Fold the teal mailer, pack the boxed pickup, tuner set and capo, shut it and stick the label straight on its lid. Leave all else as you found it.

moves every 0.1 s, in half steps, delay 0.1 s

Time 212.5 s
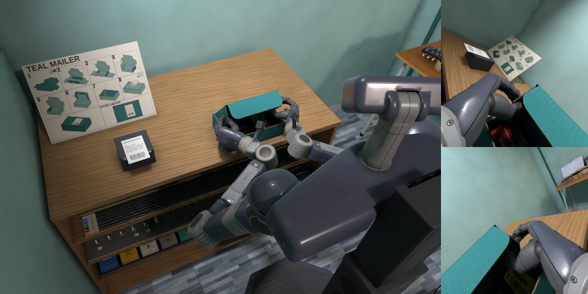C548 R559724499435522572572489569040t515520624i524575626m506575625r490541563l478539558e644745435 L510723477489521597599510509000t517462624i526449625m509449625r490457556l478459551e495740375

R516494484l501500501 Li494512495
R529488468500498498500r500500502
R532480458497494492500e526506475
R531472454492488485500e530498490
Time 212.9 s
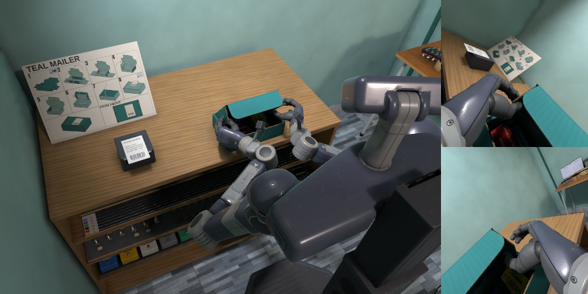C548 R563722494434524571571488570040t515519624i524575626m506574625r490541566l479539559e646746431 L510723477489521597599511509000t517462624i522448625m509449625r490457556l478459551e495740375

R529460452486478474500e527488510
R526450447481470465500e517478533
R524446443481468461500e502466557
R522446445482466459500e485454579
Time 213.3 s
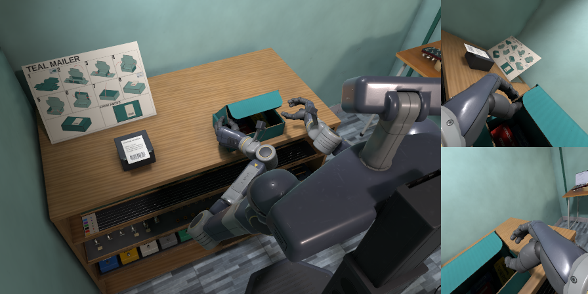C548 R569714482430546555554483582040t515519624i524575626m506574625r490541566l479539559e652744433 L510723477489522597599511509000t517462624i522448625m509449625r490457556l478459551e495740375

R515450450480466459500e468438594 Lt498475489i499511495m496511494
R504454458482466459500e453424600
R471464488490468458500e448418592
R440478522498468455500
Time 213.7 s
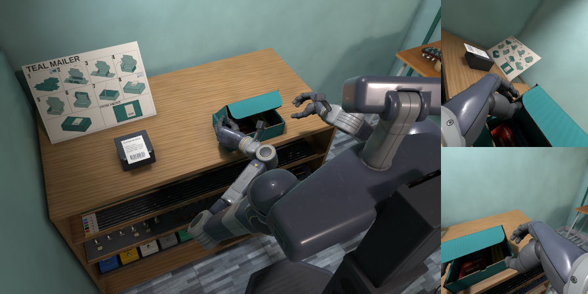C548 R571704472438572530525482595040t515519624i524575626m506574625r490541566l479539559e646731452 L510723477489521597599511509000t517462624i524448625m502450625r490457556l478459551e495740375

R426484538505468454500 Lt497476489m503511494
R422486539507470454500
R421488541508470457500
R421488541510468457500e451426529
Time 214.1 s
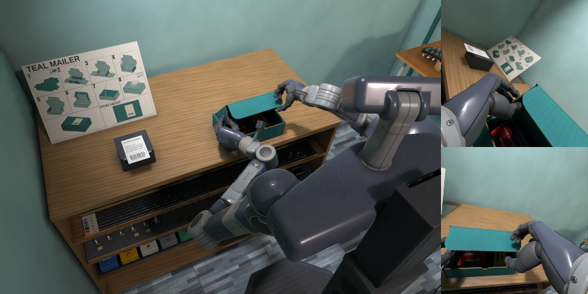C548 R556701479461590521494475597040t515519624i524575626m506574625r490541566l479539559e634713466 L510723477489522597599511509000t517462624i524448625m503450625r490457556l478459551e495740375

R421490541510468457500e454424526
R426494538510472459500e451436517
R450514525508480471500 Lt495476489
R474536512504490486500
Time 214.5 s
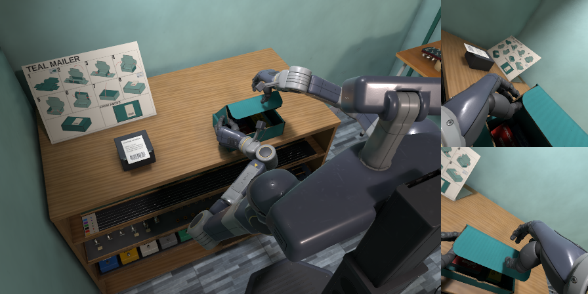C548 R541700486485597521467475591040t515519624i524575626m506574625r490541566l479539559e623697471 L510723477489522597599511509000t517462624i524448625m503450625r490457556l478459551e495740375

R493548503503496496500
R503548496
R503532496t499500500
hold
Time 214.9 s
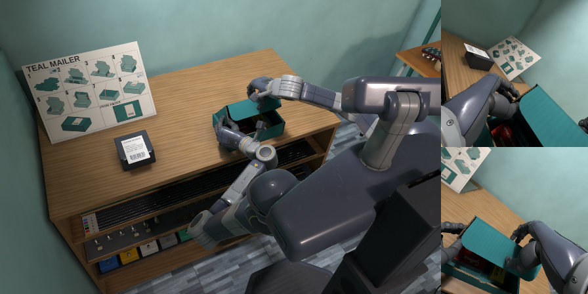C548 R538709487490597522461475589040t515520624i524575626m506574625r490541566l479539559e622701470 L510723477489522597599511509000t517462624i524448625m503450625r490457556l478459551e495741375

Rt499499500 Lt494476488i496512495
hold
Lt497481492i498509496m502509495
Ri499499499 Lt499493498i501503499m501503499
Lt501501500i501499500m500499500
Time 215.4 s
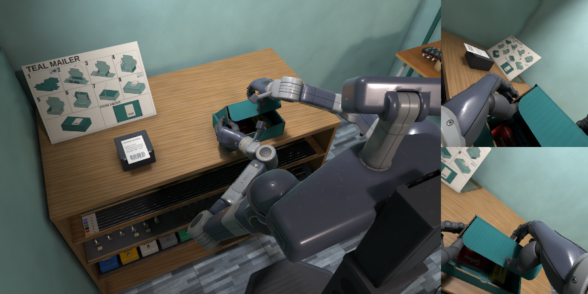C548 R538710487490597523461475589041t515519624i524575626m506575625r490541566l479539559e622702470 L511723477489522597599511509000t515462624i522448625m503450625r490457556l478459551e495741375

Lt500502500i500498500m499498500
Ri500499500 Lt500503500i500497500m499497500
Rt501503500m500499500 Lt500504500i500496500m499496500
Rt501508499i500498500m500497499r500500497l500500498 Lt499509500i501488500m500487500r500502504l500501502
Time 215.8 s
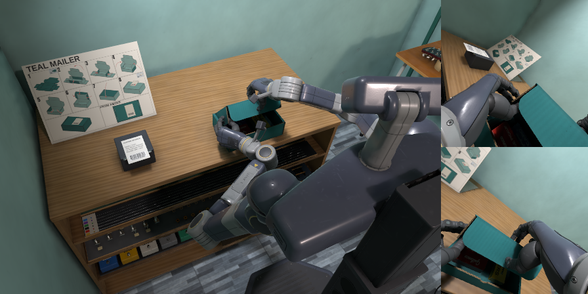C548 R538710487490597522461475589041t515519624i523575625m506575625r490541566l479539559e622702470 L511723477490522597599511508004t516465624i524445625m502447625r490457556l478459551e495741375

Lt499507500i501486500m502487500l501502505
Rt500506499i500497500r500500497l501500497 Lt499504500i500492500r500502507l500501504
Rt500503500i500498500m500498500r500500497 Li499498500m503497500r500500504
Rt500501500i500499500l500500498 L501498494r500500503l500500502
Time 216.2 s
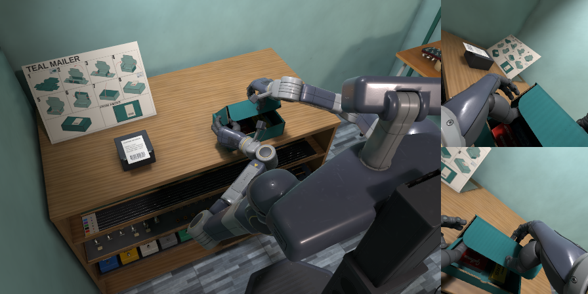C548 R538710487490597523461475589037t515522624i524574625m506574625r490541563l479539557e622702470 L511724477490523597599511508024t515472624i524432625m504434625r490459562l478460556e495741375

Rm500499500r500501498l500501499 L503494476i500501500r500500502
Rt499500500m500499500r500501500 L504490458i500501500m501500500r500500502
Ri500501500r500500501l500500501 L498484455494504501500r500500502l500500502e487498466
Rr500500502 L492480460486512502500e475488466
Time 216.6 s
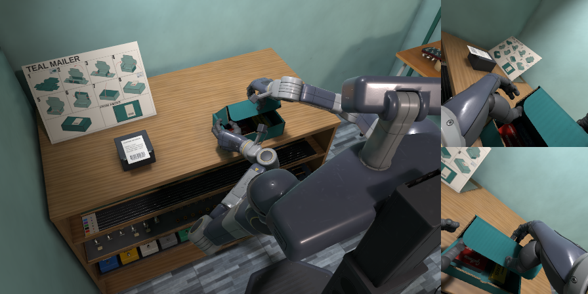C548 R538710487490597523461475589038t515521624i524574625m506574625r490541561l479540555e622702470 L511722471490523597599511507024t515473624i524434625m506434625r490459564l478460557e496742372

Rl500499502 L485480465479518503500r500501501e467484463
R502502498502500500500t500499500r500500502 L483478467475520502500l501500501e460476466
R505514491514500504500m500499500 L482476469473522502500e458470470
R511528481527500510500l501500501 L480476471473522502500e456466471
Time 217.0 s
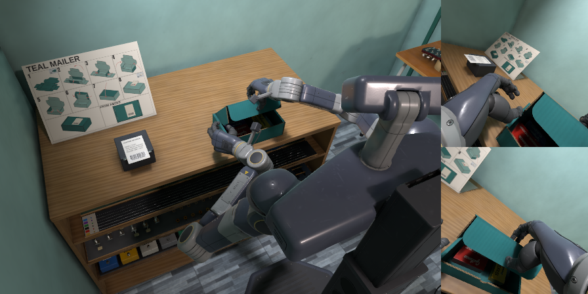C548 R538710487489596525461473588039t515520624i524575625m506574625r490541563l478539557e623702470 L508718463503539592599512492024t515473624i524434625m506434625r490460566l478460559e489738364

R513536478532500515500t500501500i500499500 L480476469473522504500e453462473
R511538477532500515500t500502500 L482476471473524504500e455456475
R509538481531500513500r500500499l500500499 L484478471473522502500e457452478
R508538485529500512500 L486480474475520502500e460452480
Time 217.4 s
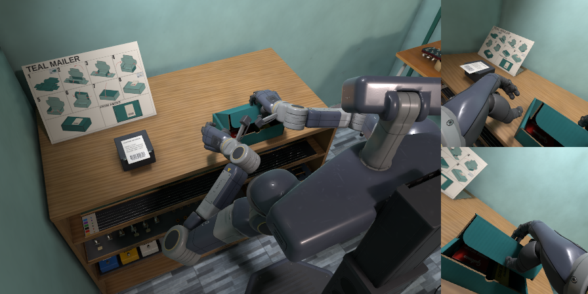C548 R540717483480586546465450579039t515520624i524575625m506574625r490541564l479539558e629709468 L504714456517557580596511472024t515473624i524434625m506434625r490460566l479460559e479729357

R506538487523500511500 L492488483486514502500e476470486
R506536487517500509500e516520490 L499496494e491490495
R506530489511500506500 Le500498502
R506524489t500499500
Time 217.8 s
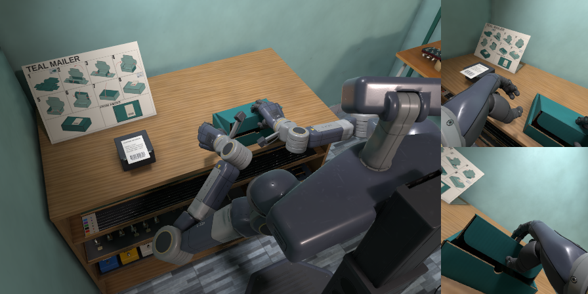C548 R541724481474576559469435570039t515521624i524575625m506574625r490541563l479539557e633715465 L503712453522564573593509464024t515473624i524434625m506434625r490460566l479460559e474723354

R505516493r500500501l500500501
Rm500499500
Rt500504500m500498500
R500502500500500500500t500505500i500498500m500497500r500500499l501500499
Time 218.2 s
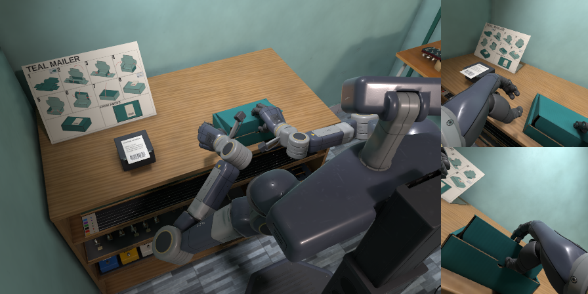C548 R542726480473575560470434569041t515519624i524575625m506575625r490541564l478539558e634717464 L503712453522564574593509464024t515473624i524434625m506434625r490460566l479460559e474723354

Rt500506499m500497499r500500498l501501498
Rt500504499r500500497
Rt500503500m500498500
R502502498t500501500i500499500m500499500r500500499
R505506493t500501500r500500501
